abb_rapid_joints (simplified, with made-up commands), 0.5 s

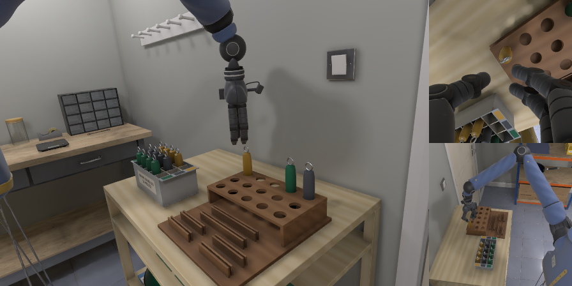R joints -34 126 19 104 -57 24 -94, 707 -564 207, 5 6 -100, -74 -67 -8, 30, tips 0 -27 176, 15 25 178, -15 25 178. Torso joints 709. Base. Camera 67 -1084 432, 68 67 -28, 68 -73 -10
MoveAbsJ [-34.0,126.2,18.6,104.1,-57.5,23.9,-93.8], v10, fine, tool0;
g_MoveTo 29.6;
Set_thumb [0.0,-26.9,176.2];
Set_index [15.2,25.4,177.8];
Set_middle [-15.2,24.9,178.1];
Set_torso [709.2];
Set_base [0.0,0.0,0.0];

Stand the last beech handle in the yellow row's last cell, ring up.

MoveAbsJ [-35.2,126.6,18.2,101.4,-56.7,24.4,-95.3], v50, fine, tool0;
g_MoveTo 29.4;
Set_thumb [0.0,-27.0,176.2];
Set_index [15.2,25.6,177.8];
Set_middle [-15.2,25.0,178.1];
Set_base [0.1,0.0,0.0];
